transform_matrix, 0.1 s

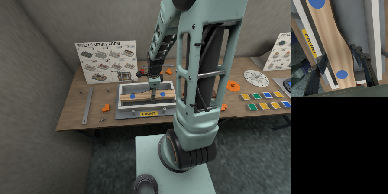R 390 50 947, 0 0 -100, 100 -1 0, 68. Base. Head -5 58. Camera -11 129 1552, 53 -5 -85, -9 -100 0
matrix: 0.006 1.000 0.000 0.390 1.000 -0.006 -0.003 0.050 -0.003 0.000 -1.000 0.947; gripper: 0.068
base: 0.000 0.000 0.000
head: -0.086 1.011

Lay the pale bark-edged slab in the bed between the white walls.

matrix: 0.006 1.000 -0.004 0.391 1.000 -0.006 -0.002 0.050 -0.002 -0.004 -1.000 0.945; gripper: 0.058
